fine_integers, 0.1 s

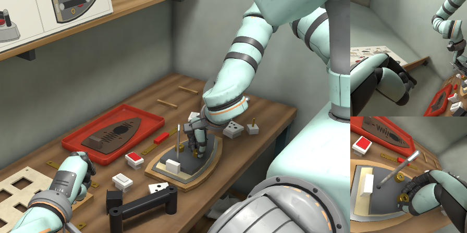R 431 -192 49, 0 0 -100, 79 -61 0, 14, tips 14 26 104, 20 53 105, 5 52 104. L 450 131 167, 33 -78 -53, -20 49 -85, 0, tips 18 -37 67, 15 -39 104, 5 -37 62. Base. Camera -43 596 650, 49 -72 -49, -82 -58 3
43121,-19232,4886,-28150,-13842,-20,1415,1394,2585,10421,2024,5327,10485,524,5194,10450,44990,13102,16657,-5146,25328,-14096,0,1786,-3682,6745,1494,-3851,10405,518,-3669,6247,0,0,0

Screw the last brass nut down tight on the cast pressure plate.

43133,-19122,4761,-30706,-6490,-15,0,1608,3920,10010,1899,4734,10300,498,4743,10278,45076,13199,16595,-5149,25335,-14105,0,1784,-3696,6741,1491,-3933,10462,543,-3621,6226,7,-7,-3
